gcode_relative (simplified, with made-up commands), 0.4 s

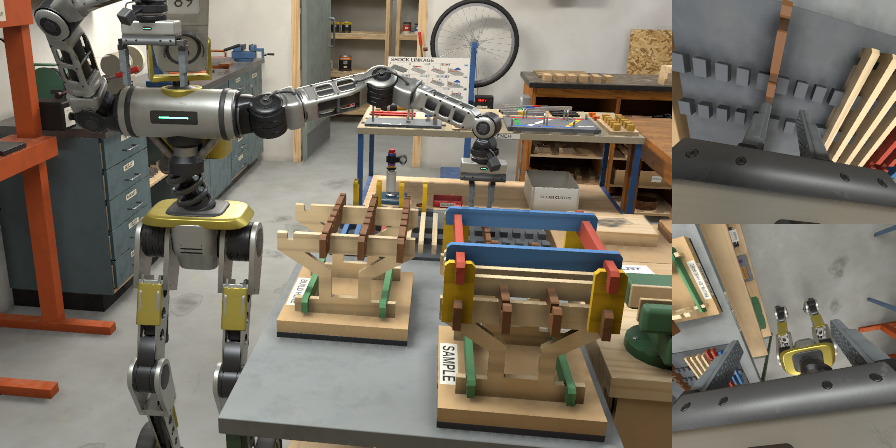R 339 43 452, 0 0 -100, 0 -100 0, 110. L 24 758 109, -1 -1 -100, -3 -100 1, 33. Base. Camera 1816 579 661, -94 -10 -32, -11 99 1

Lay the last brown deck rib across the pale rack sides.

T2 G91 G1 X-24.8 Y20.0 Z-13.8
